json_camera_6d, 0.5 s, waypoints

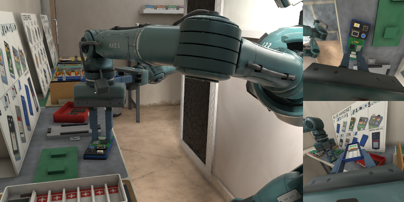R -130 -64 929, -66 19 -73, -75 -18 64, 49. L -116 79 712, -1 97 25, -100 -1 2, 21. Base. Camera 286, 1 -96 -26
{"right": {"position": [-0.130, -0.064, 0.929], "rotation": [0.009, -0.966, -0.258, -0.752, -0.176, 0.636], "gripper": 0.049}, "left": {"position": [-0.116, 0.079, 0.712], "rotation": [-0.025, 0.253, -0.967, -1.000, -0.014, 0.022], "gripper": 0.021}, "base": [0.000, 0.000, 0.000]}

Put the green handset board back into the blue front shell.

{"right": {"position": [-0.129, -0.064, 0.929], "rotation": [0.008, -0.967, -0.255, -0.750, -0.175, 0.638], "gripper": 0.037}, "left": {"position": [-0.116, 0.079, 0.712], "rotation": [-0.025, 0.253, -0.967, -1.000, -0.015, 0.022], "gripper": 0.000}, "base": [0.000, 0.000, 0.000]}
